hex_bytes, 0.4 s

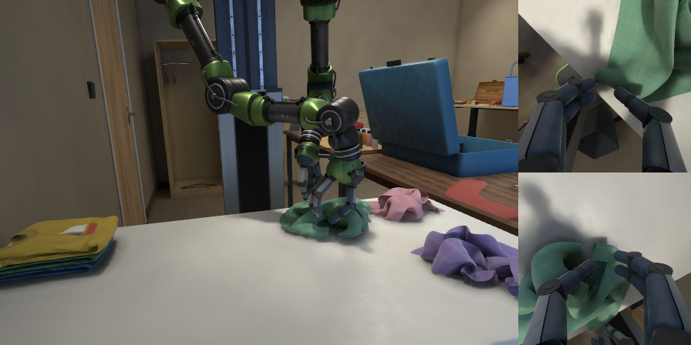R 150 293 746, -40 91 -8, -90 -41 -16, 26, tips 0 -22 146, 12 21 147, -12 21 147. L 135 297 938, 0 100 0, -54 0 -84, 26, tips 0 22 146, 12 -21 147, -12 -21 146. Base. Camera 1149, -1 24 97, 100 4 0

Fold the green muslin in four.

8317B184F63C7739CFCB88008008008008008008008008007DC8128918027FD7E4CB2800800800800800800800800800800800800
